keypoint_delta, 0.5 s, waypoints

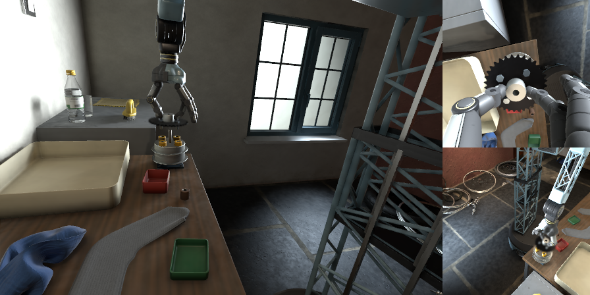R -178 196 831, 0 100 -1, 100 0 2, 33, tips 0 -30 175, 30 94 176, 0 27 177, -30 95 176. Base. Camera 400, 3 35 94, 100 -8 0

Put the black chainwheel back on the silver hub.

R503512502517500502488500501t500529488i500500500m500459480r500500500 B500500500
